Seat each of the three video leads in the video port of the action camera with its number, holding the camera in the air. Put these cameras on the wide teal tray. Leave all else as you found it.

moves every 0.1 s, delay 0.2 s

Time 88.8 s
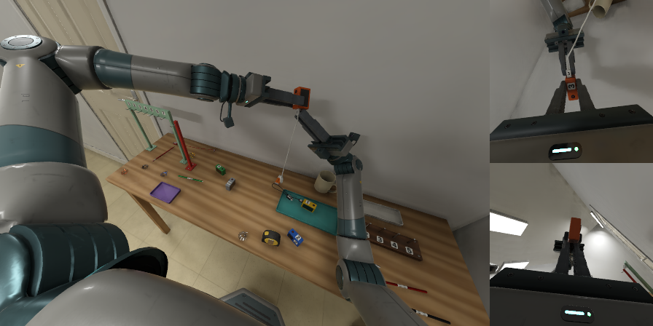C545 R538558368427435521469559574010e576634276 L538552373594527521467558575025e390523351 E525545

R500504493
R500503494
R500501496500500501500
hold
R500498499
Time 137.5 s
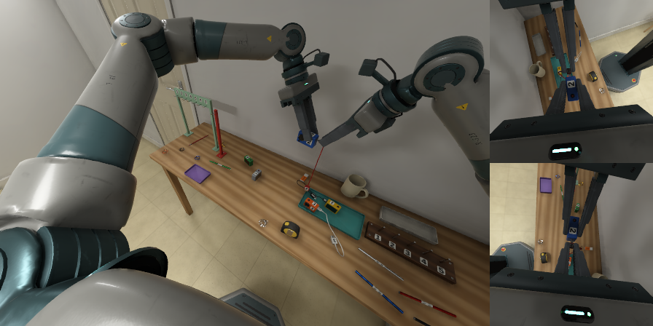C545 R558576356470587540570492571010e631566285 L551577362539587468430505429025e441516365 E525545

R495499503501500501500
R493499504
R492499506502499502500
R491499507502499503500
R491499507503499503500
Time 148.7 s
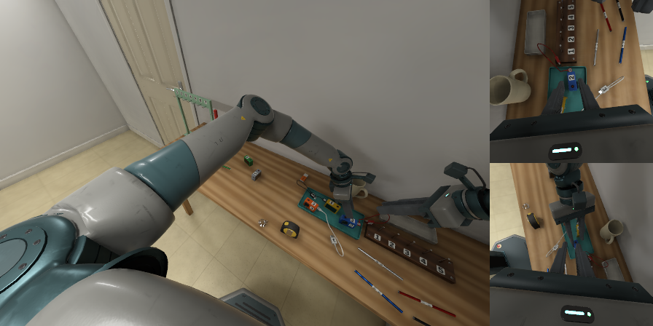C545 R607616322474586543586501551021e655583218 L605652338545586476452501412036e500555355 E525545

L482449507
L485460505
L490475503
L495487501
hold
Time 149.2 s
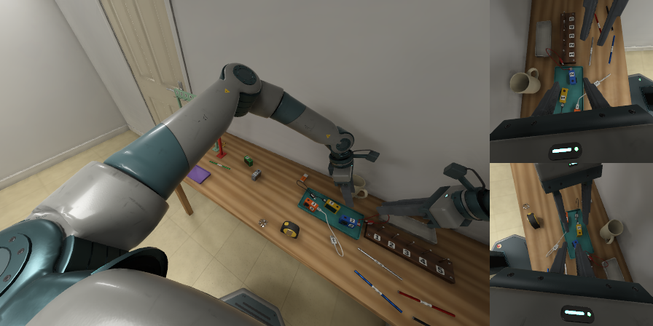C545 R607617322474586543586501551021e655583218 L599632342544586476453500412060e491538359 E525545

hold
hold
hold
hold
hold
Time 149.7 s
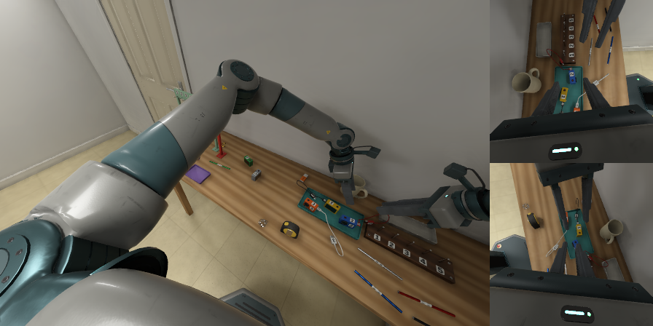C545 R607617322474586543586501551021e655583218 L598630342544587476452500412060e490536360 E525545

hold
hold
hold
hold
hold
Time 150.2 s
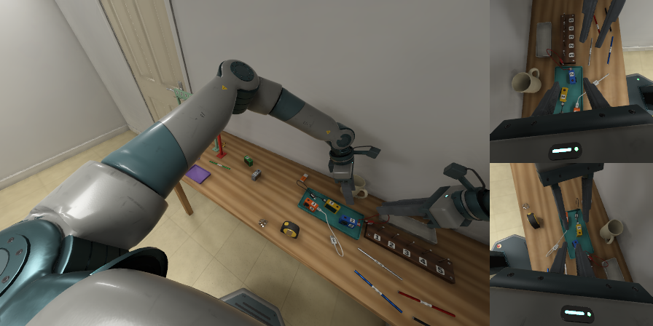C545 R607617322474586543586501551021e655583218 L598630342544587476452500412060e490536360 E525545

done
